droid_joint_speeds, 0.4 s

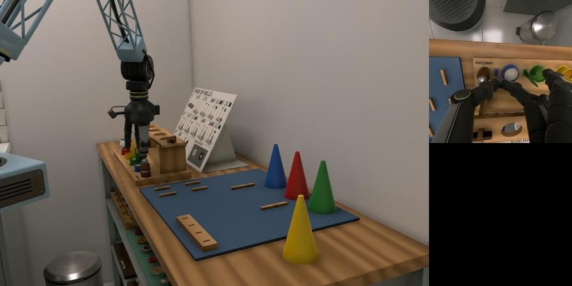R joints 20 30 31 120 -19 32 -36, 627 82 101, 6 9 -99, 51 85 11, 0, tips 0 -14 176, 30 95 177, 0 10 178, -30 101 174. Torso joints 525. Base. Camera -261 -901 411, 78 59 -22, 60 -80 -4

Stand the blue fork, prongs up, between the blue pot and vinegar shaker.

[0.00, 0.00, 0.00, 0.00, 0.00, 0.00, 0.00, 0.95, 0.000, -0.013, 0.001, 0.000, 0.013, -0.006, 0.000, 0.015, 0.001, 0.000, 0.010, -0.006, 0.000, 0.000, 0.000, 0.000]
